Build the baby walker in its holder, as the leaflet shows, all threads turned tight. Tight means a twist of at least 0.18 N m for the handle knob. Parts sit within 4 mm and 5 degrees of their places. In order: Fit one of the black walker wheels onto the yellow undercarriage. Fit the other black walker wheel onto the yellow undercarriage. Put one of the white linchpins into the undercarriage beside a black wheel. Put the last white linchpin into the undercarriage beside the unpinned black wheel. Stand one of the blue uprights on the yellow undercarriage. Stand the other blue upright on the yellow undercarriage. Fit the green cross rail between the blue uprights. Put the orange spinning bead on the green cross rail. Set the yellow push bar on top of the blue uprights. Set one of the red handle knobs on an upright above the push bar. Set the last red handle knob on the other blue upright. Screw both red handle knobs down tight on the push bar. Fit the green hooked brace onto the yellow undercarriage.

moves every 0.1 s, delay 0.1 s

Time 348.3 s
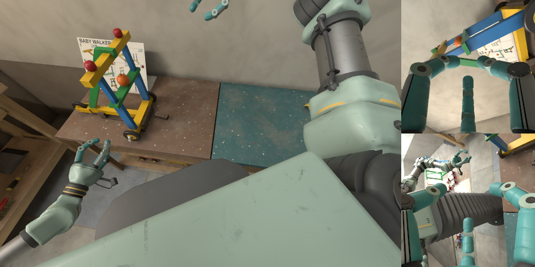C560 R496547376435560454552580529069t500458646i537521647m463522646e561533342 L409629310517503599504600496030t500523647i520489647m480488647e368597196

R497499498 B490487500
hold
hold
hold
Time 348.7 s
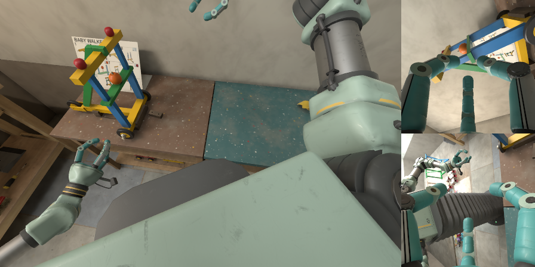C560 R496547376435560454552580530069t500458646i537521647m463522646e560533342 L409629310517503599504600496030t500523647i520489647m480488647e367597196

hold
hold
hold
hold
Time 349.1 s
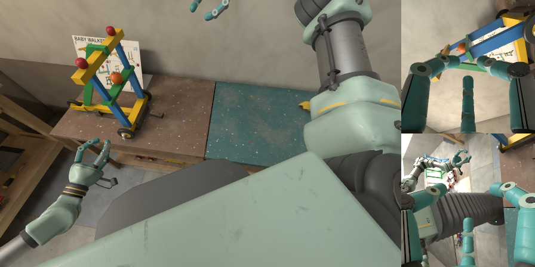C560 R497547375435560454553580529069t500458646i537521647m463522646e564534341 L410629309517503599504600496030t500523647i520489647m480488647e370596195

hold
hold
hold
hold
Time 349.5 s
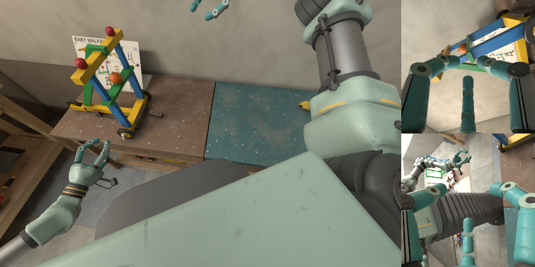C560 R496547375435560454552580530069t500458646i537521647m463522646e563534341 L409629309517503599504600496030t500523647i520489647m480488647e369597196

hold
hold
L499497502499502503500
L497496506498505507500
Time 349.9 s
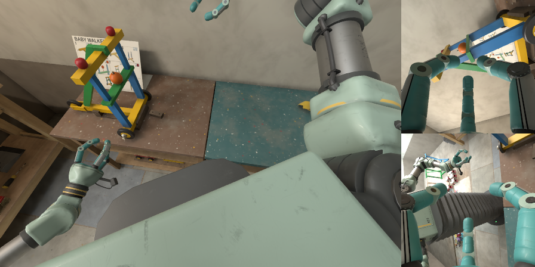C560 R496547375435560454553580530069t500458646i537521647m463522646e563534341 L410629309517503599504600496030t500523647i520489647m480488647e369597196

L493493512497511513500
L490490516495515518500
L488489517495517520500
L487490516495516521500
